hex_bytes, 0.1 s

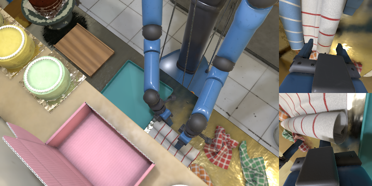R 92 1238 257, 42 82 -39, -59 58 56, 0. L 148 1183 159, -17 97 -19, 64 26 72, 80. Base. Camera 2078, -5 94 33, 100 5 0

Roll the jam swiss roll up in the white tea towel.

7FC806802800800800FF17FC80081F800800800262800800800
